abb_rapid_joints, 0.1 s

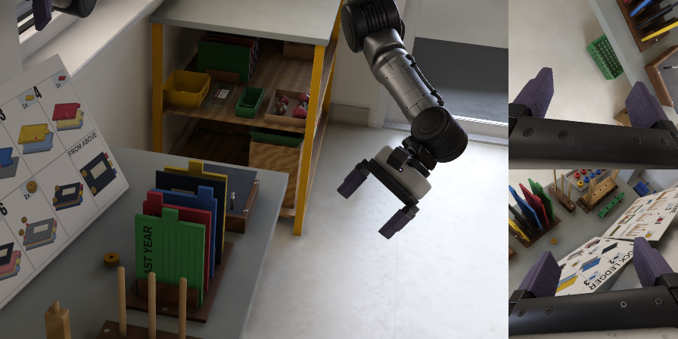R joints -4 7 4 134 32 -79 130, 434 -201 417, 71 42 -57, 68 -61 40, 94. L joints -1 17 21 76 61 -76 111, 413 395 141, 40 -57 -72, -64 -74 23, 94. Torso joints 644. Base. Camera 1425 349 794, -85 -13 -51, -19 98 7
T_ROB_R: MoveAbsJ [-4.4,7.0,3.6,134.4,32.1,-78.9,129.9], vmax, fine, tool0;
T_ROB_R: g_MoveTo 94.0;
T_ROB_L: MoveAbsJ [-1.4,16.8,21.5,75.7,60.8,-76.3,110.5], vmax, fine, tool0;
T_ROB_L: g_MoveTo 94.0;
Set_torso [644.4];
Set_base [0.0,0.0,0.0];

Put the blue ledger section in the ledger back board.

T_ROB_L: MoveAbsJ [-0.6,17.2,19.9,75.9,61.0,-76.3,106.4], vmax, fine, tool0;
Set_base [-0.1,0.0,0.0];
